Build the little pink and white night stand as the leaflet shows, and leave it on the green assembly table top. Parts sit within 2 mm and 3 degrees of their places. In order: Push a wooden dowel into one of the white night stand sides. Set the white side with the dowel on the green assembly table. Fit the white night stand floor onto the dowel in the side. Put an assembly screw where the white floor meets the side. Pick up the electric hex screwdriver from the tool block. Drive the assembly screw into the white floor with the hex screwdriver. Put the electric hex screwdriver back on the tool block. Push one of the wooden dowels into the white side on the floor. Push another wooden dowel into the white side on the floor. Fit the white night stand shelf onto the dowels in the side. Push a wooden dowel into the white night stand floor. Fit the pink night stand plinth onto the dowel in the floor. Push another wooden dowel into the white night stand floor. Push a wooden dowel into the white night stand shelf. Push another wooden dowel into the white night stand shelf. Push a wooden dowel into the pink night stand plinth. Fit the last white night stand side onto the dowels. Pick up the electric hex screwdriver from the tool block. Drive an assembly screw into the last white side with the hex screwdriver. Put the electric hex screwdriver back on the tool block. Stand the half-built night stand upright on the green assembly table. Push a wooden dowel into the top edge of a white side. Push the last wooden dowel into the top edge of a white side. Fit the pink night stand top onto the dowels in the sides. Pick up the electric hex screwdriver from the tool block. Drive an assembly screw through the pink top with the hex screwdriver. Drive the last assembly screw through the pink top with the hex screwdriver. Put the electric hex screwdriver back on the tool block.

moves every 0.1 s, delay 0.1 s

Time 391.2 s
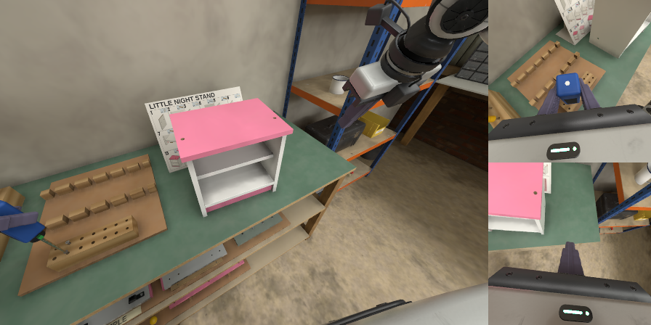C544 R560556352502588548595483528000e621518284 L376586306519573566596499473042e367533187 E485543

L501504500
L500506500
L500508499
L500510499
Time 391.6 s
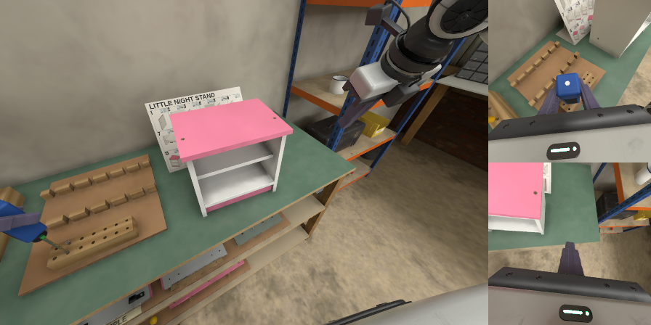C544 R560556352502588548595483528000e621518284 L376587307519572566596500473042e367533187 E485543

L500511499
L499510499
L499508499
L499505499
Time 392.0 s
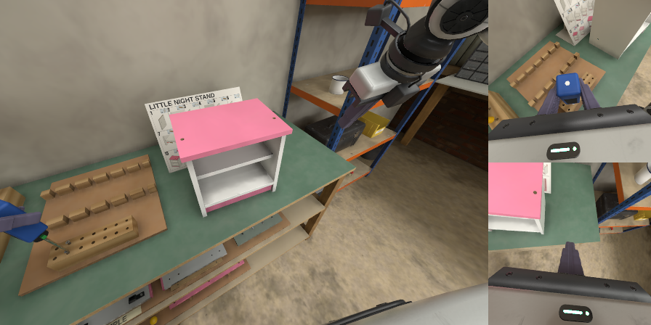C544 R560557352502588548595483528000e621518284 L376587307520572566596499473042e366533187 E485543

hold
hold
hold
hold
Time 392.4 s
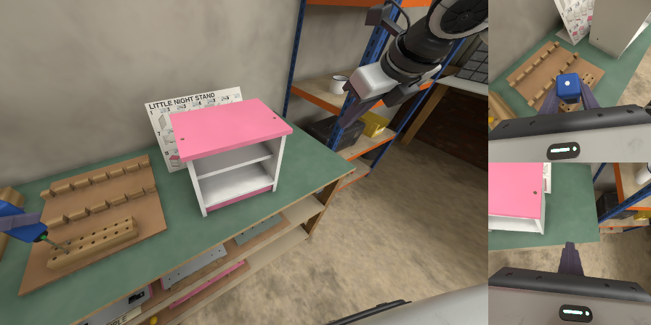C544 R560556352502588548595483528000e621518284 L376587306520572566596499473042e367533187 E485543

hold
hold
L498495499
L498487499
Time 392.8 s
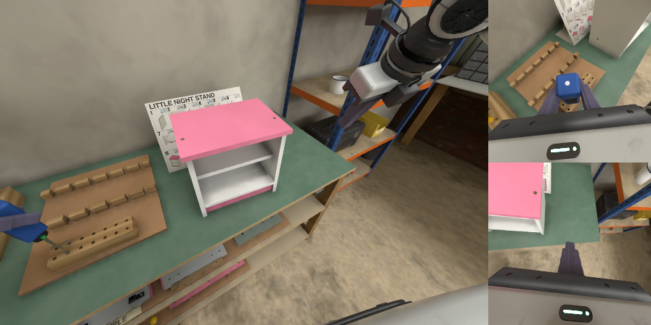C544 R560556352502588548595483528000e621518284 L376587306520573566596499473042e367533187 E485543

hold
L501497500
L501501500
L500501500
